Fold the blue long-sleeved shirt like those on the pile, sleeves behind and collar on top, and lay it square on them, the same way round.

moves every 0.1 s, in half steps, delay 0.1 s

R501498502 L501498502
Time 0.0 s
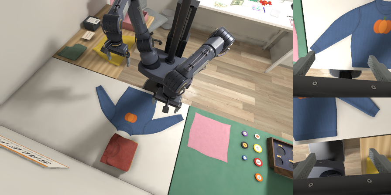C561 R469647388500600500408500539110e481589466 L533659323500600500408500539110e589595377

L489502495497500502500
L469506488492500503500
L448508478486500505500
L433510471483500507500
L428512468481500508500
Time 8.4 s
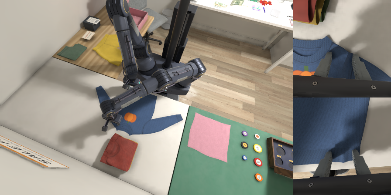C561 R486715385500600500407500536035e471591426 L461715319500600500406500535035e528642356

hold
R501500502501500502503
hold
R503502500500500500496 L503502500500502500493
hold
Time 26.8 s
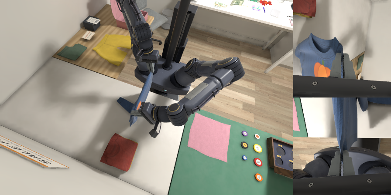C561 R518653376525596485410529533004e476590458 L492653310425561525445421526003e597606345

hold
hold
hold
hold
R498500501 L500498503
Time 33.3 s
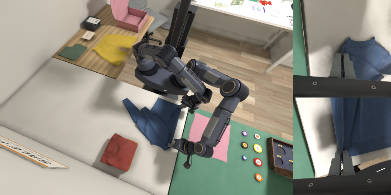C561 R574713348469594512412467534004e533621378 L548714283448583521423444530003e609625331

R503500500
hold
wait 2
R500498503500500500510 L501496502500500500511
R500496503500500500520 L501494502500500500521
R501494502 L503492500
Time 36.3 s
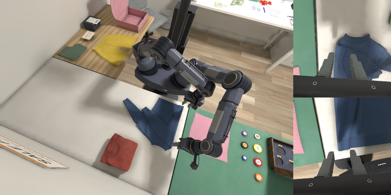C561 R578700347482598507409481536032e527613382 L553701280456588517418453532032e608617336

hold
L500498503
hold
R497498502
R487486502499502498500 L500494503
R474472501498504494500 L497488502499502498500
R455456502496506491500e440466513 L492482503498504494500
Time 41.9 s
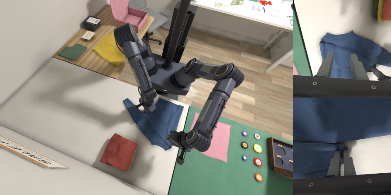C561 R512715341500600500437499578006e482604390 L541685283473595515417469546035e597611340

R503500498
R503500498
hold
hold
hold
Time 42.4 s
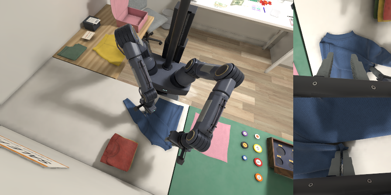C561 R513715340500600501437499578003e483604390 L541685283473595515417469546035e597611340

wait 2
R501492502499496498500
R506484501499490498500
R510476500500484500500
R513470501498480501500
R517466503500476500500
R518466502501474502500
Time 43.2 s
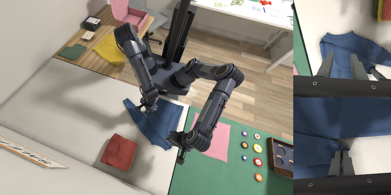C561 R515710340500600500428500570003e482602392 L541685283473595515417469546035e597611340

R522468499501474502500
R524470500501472502500
R526472501501470502500
R527474500501470502500
R529478499501470502500
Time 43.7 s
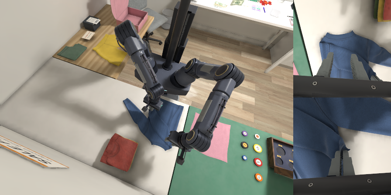C561 R521703340498600501413498550003e483602393 L541685283473595515417469546035e597611340

R532480500501468502500e503506490
R532482500501466502500
R533484501500466503500
R534488500500466503500
R536490499500464503500
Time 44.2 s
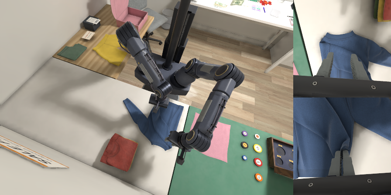C561 R529698339496600501403496522003e486603390 L541685283473595515417469546035e597611340

R534494500501464504500
R536498502501464504500
R537502501500464503500
R534504500500464503500
R536508499499464506500
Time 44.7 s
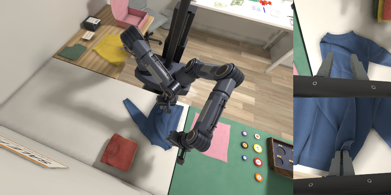C561 R539698339493600499401493490003e491605386 L541685283473595515417469546035e597611340

R536510499499464506500
R532514500498466504500
R530518501496466505500
R530520501496466505500
R530522501496468505500
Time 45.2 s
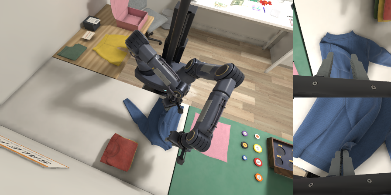C561 R547701338489599495409488460003e498608382 L541685283473595515417469546035e597611340

R524524500496470505500e518520480
R520526501496472505500
R517530500495472506500
R517530500495474506500
R514524502496480505500
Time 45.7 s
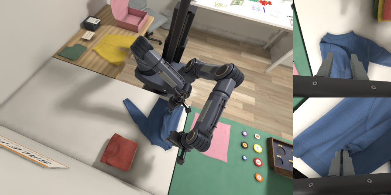C561 R553709337486598488423482439003e503612378 L541685283473595515417469546035e597611340

R510518503498486504500
R504510502498492501500
hold
hold
hold
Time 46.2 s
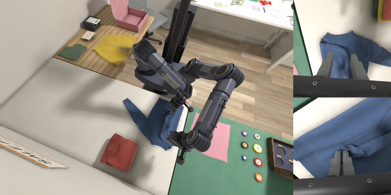C561 R555712338485598486429479432003e505613377 L541685283473595515417469546035e597611340

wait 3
R504494502
R508488501500498500500
R515484504500496500500
R521486505498494501500
R523492505498494501500
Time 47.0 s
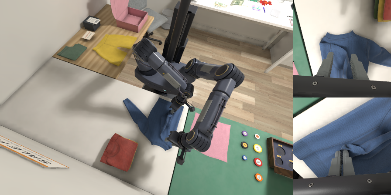C561 R558710338485598485431479431003e507613378 L541685283473595515417469546035e597611340

R523498508500492500500
R521506509500490500500
R521510512500488500500
R517512510499490498500
R507510507499492498500
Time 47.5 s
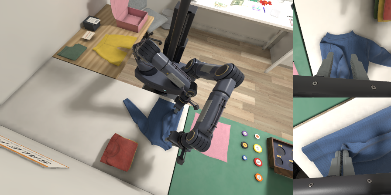C561 R563711340486598484437479425003e510614377 L541685283473595515417469546035e597611340

R503506505
hold
R500498503
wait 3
R498498501500500500509
R500498503500500500519
R500496503
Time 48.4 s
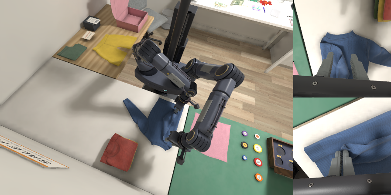C561 R564712340487598484438479424003e510614377 L541685283473595515417469546035e597611340

R501496504500500500521
R501496504
R501496504
R502494506
R506492508
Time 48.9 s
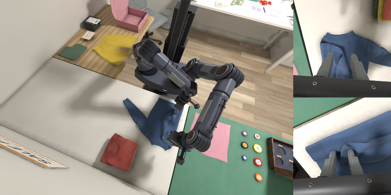C561 R564711341487598484438479424024e510614378 L541685283473595515417469546035e597611340

R509486513
R510480515
R512470516503500498500
R510466515505500497500
R505476511505500497500
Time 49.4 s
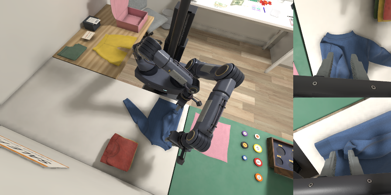C561 R567706344488598486438481424024e510611380 L541685283473595515417469546035e597611340

hold
R500498503
hold
R500498503
R496490505502506499500 L493498507499500498500
R495480506500512497500 L483500514498500497500
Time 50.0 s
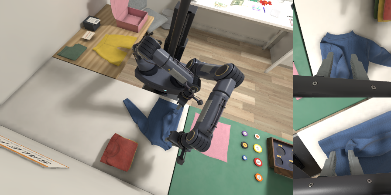C561 R567705344489598487438483424024e510611380 L541685283473595515417469546035e597611340

R491470509502520496500 L473500521497500495500
R486464512504526495500 L467502526497498492500
R484464512504530495500 L464504528497498492500
R482470513504532495500 L462506529495498493500
R480480514504532495500e479490508 L465508530495498493500
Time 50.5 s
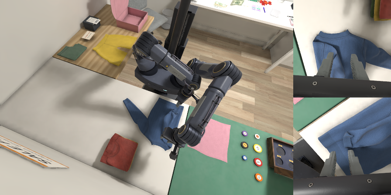C561 R565697346490599492423487438024e506607384 L534686288478597512415475546035e592608342

R477488516504534495500 L465506530495498493500
R474494519502534496500 L464508528497498492500
R472496520502536496500 L464508528497498492500
R468496520502538496500 L466508529495498493500
R465496520502538496500 L465508530495496493500
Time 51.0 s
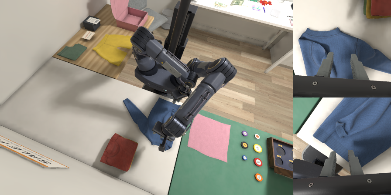C561 R558695350492600497407492464024e500603388 L525688295484598509413482545035e586607345

R465496523502538496500 L465510530495496493500
R465498523502538496500 L465512530497496492500
R466498521499538496500 L465514530497496492500
R468498520499534496500 L465514530495496493500
R469500519500532497500 L465514530495496493500
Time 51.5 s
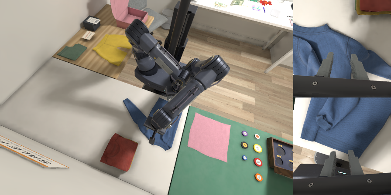C561 R550694355496600499400496497024e494599394 L516691302490599505410488542035e578606347

R471504518500530497500 L466516529498496494500
R474510519500530497500 L468520528498496494500
R476514517499530498500 L470520526497496495500
R478520518499528498500 L471522525497498495500
R478524518499526498500 L473522524497498495500
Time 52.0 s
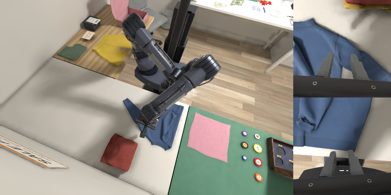C561 R543697359498600500403498524024e491596399 L508696309495600502408494540035e569607349

R480530517500524497500e488502501 L477526519498498494500e472516498
R482532516499524498500e490504497 L478530518498500494500e472518495
R485528513499520498500e496502498 L485528513
R488518511499512498500 L488520511498500497500
R495510506500506500500 L496512508
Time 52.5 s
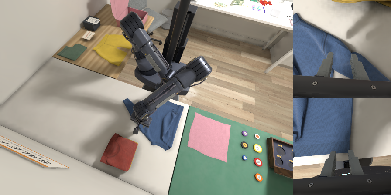C561 R538704363500600500409500543024e489596399 L502703313499600501408499539035e563611348

hold
hold
hold
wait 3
R501500502 L502498499
hold
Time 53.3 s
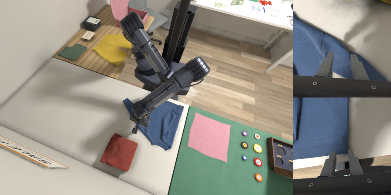C561 R537705363500600500410500544024e489596399 L502705313500600500408500539035e562611348

hold
hold
R502506503 L502506503
R502514503500502500500 L504514502
R502524506 L506524501
R502528503500504500500 L506530501
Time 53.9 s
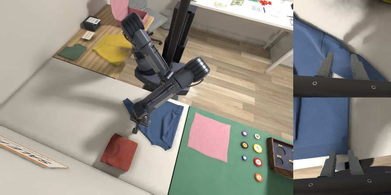C561 R538707363500600500410499545024e491597398 L502707313500600500408500539035e562612348

R502532503 L504534502
R501532502 L503534500
R500526503 L501528502
R501518502 L501520502
L500510503500500500497
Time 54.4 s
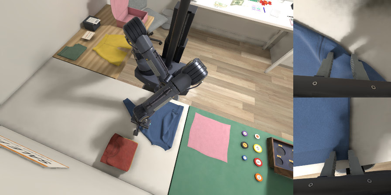C561 R538715364500600500411499546024e494599393 L503715313500600500408500539035e560615346

R501502502
hold
hold
hold
hold
R500502503500500500493 L501504502500500500493
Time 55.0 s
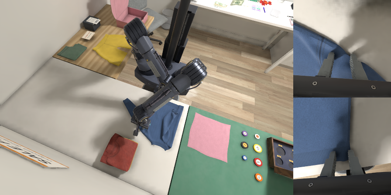C561 R538715364500600500411500546024e494599393 L503715313500600500408500539032e560615346

hold
hold
R500502503500500500504
hold
hold
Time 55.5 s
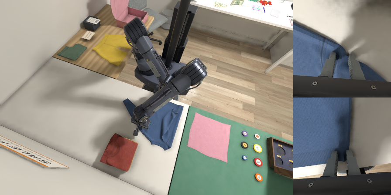C561 R538715364500600500411500546018e493599393 L503715313500600500408500539026e560615346

R501500502500500500495 L503504500500500500493
R503500500 L504504499
R504502499500500500491 L509504499500500500490
R506502498 L510504497
R504500499501500502497 L510504497500500500492
R504502499 L510504497
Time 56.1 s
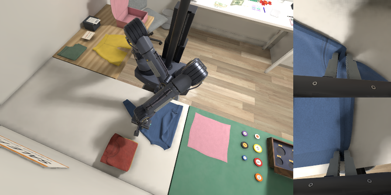C561 R539715363500600500411500546003e494600393 L504715312500600500408500539009e561614345

R504502499500500500500 L509504499499500498495
R506502498 L510504497
R506502498 L509504499
R506502498 L510504497
hold
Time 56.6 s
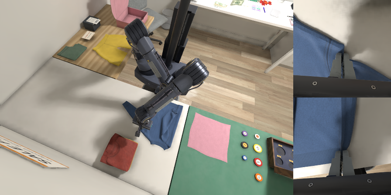C561 R540715363500600500411500546003e495600392 L505715312500600500408500539003e562614345

L506504501
hold
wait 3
R503496500 L506492501
R503492500501500502500 L510478500501500502500
R504490499501500504500 L512470499501500504500
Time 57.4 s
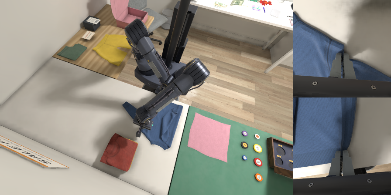C561 R540715362500600500411499546003e495600392 L507713311500600500408500539003e564613346

R506488501502498506500 L512468496501500504500
R506488501504498509500 L515470494502502506500
R504490499505498511500 L520472493505502507500
R506492498505500511500 L523476491505500507500
R507490500506498513500 L523478491504500509500
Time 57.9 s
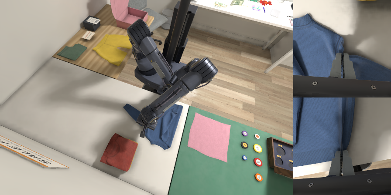C561 R541712362492600504411491544003e499600392 L511706309495600503408494539003e571609346

R507492500508498514500 L524482493504500509500
R506492498509498516500 L526484491505500511500
R506494498507498517500 L527488490505500511500
R508494497507498517500 L528492488504500512500
R509496499507498517500 L529494489504500512500
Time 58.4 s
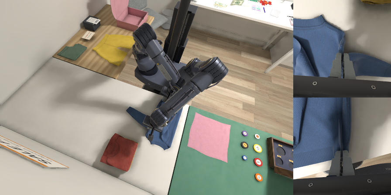C561 R543710361478597510412476542003e506603388 L518703307485599506409484539003e581607345

R509496499507498517500 L529498489505500511500
R507496500507496517500 L527502490505500511500
R507498500509496516500 L525506490505500511500
R506502498508498514500 L526508491505500511500
R506504498505498514500 L523510491504500509500
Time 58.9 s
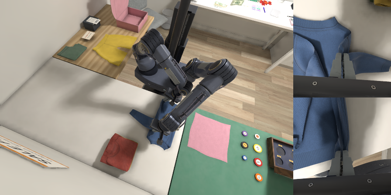C561 R545710360464592516416461537003e515607385 L525704303476596511412473538003e590608342

R504504499505498514500 L521514492504498509500
R504504502505498511500 L518518494503498508500
R503504500504500509500 L517520496502500506500
R503506500503500508500 L512520496501500504500
R503506500 L510522497501500504500
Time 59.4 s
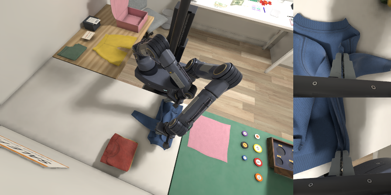C561 R547711360455587519420451535003e521611382 L530709301469594513413467537003e595611340

R501506502502498503500e503512490 L507522500
hold
L501504502
hold
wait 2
L498498501
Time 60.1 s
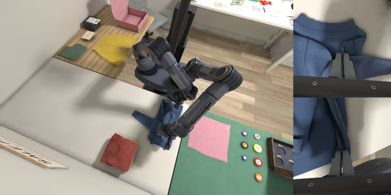C561 R547712360454586520420450534003e522613381 L531712301468594513414466537003e596612339

L497498502
L497498502
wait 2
R500496503
R501492502
R506488498500500503500
R510488497502500506500
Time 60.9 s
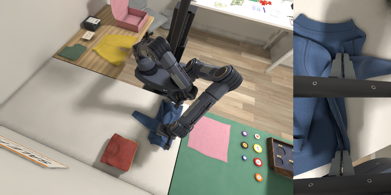C561 R547711359454586520420450534003e522613381 L531712301468594513414466537003e596612338

R513492498504500509500
R515498497504500509500
R512502496503500508500
R508506497503500508500
R503506500502500506500
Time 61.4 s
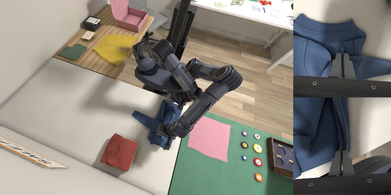C561 R550711358448582522424443532003e528617380 L531712301468594513414466537003e596612338

R501508502
R498504501
hold
hold
R500500503
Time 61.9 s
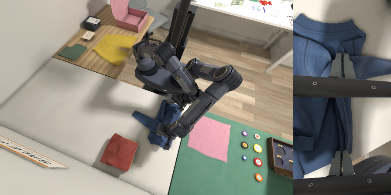C561 R551712358446581523425441532003e529618379 L531712301468594513414466537003e596612338

R500500503500500500509 L500498503500500500510
R501498502
R501496502500500500516 L498496501500500500519
R501496502 L500494500
R501494502500500500508 L501494502
R503494500 L501494502
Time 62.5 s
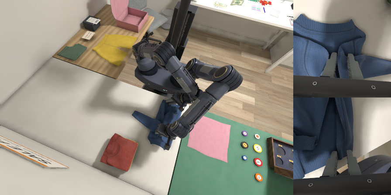C561 R551712358446581523426441532021e530618379 L531711301468594513414466537022e596612339

R504496499 L500494503
R506496498 L501490502
R510492497 L503486500500500500504
R515486497498500497500 L504482499
R517478496497500492503 L504476499500500500506
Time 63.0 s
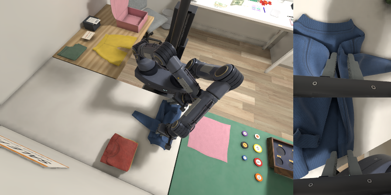C561 R554710357446581523425442532021e531619380 L532709300468594513414465537022e597611340

R512466496494500487500 L506466501499500496500
R508460497492500486500 L503462500497500492500
R504470499495500489500 L501472502
hold
R500498503
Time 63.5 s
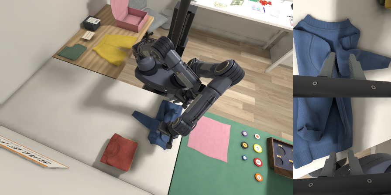C561 R556703356454587519420450534024e527613382 L532702300471595512412469537028e596608343

hold
hold
hold
R489486508497496492500 L492490506499502498500
R476470515494492485503 L485478510497502495500
R457454526490486475500 L474464516495502493500
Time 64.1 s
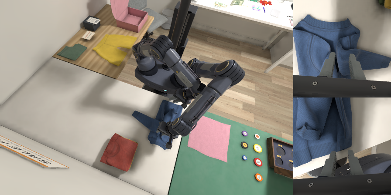C561 R554701357458589517417454533024e522609385 L531701301473595512412470538028e595607343

R448446534488482469505 L468460520496502491500
R439450536490478468500e383436566 L466464521496504491500
R435458533493478473506 L466470524496504491503
R430468533494476477500 L464482525496504491500
R430474533496476481500 L464492528495504489500
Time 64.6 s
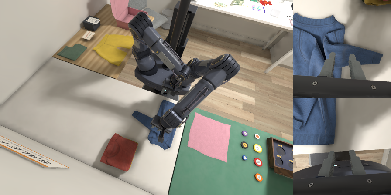C561 R538690365479598504404479518030e495594402 L523693306481598509411479541028e589604347

R424476534497474482500 L460498533495504489500
R421480534500474486503 L458500534496504491500
R421482534501474487500 L459500536496504491500
R418484533501474487500 L461500538493506490500
R420486532501474487500 L462500539494506492500
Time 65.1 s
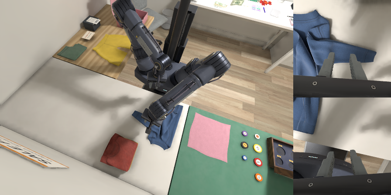C561 R518685373493600499400493496033e476589425 L512693314490599505412489546031e579603350

R418488533502472489500 L463500541495504493500e469504508
R419492531503470490500 L463500538497504492500
R422494528503470490504 L467502536497504492500
R419494523503470490500 L467506536497504495500
R419494521503470490505 L470514534498504497500
